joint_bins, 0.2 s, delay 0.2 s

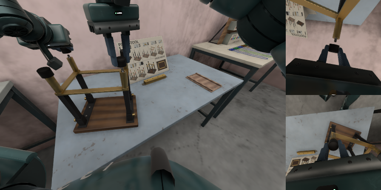R joints 121 -9 -80 62 116 -107 -148, 384 115 327, 0 0 -100, -72 70 0, 30. L joints 123 75 -92 128 59 -92 -109, 466 366 328, 78 35 -52, -41 91 0, 30. Torso joints 226. Base. Head 8 42. Camera 112 12 441, 74 10 -67, 14 -99 0

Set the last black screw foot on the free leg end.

126 129 128 131 127 130 130 56 126 129 127 130 126 129 129 56 128 128 128 128 128 128
